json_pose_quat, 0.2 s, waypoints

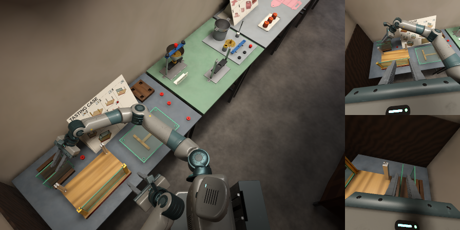R 817 -259 176, 53 55 -65, 75 -66 4, 28. L 377 -111 454, 50 -50 -71, -71 -71 0, 45. Base. Camera 296 129 1437, -8 -48 -87, -100 5 6
{"right": {"position": [0.817, -0.259, 0.176], "rotation": [0.154, -0.824, -0.380, -0.392], "gripper": 0.028}, "left": {"position": [0.377, -0.111, 0.454], "rotation": [0.147, 0.853, -0.355, 0.354], "gripper": 0.045}, "base": [0.000, 0.000, 0.000]}

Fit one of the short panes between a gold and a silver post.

{"right": {"position": [0.825, -0.251, 0.150]}}
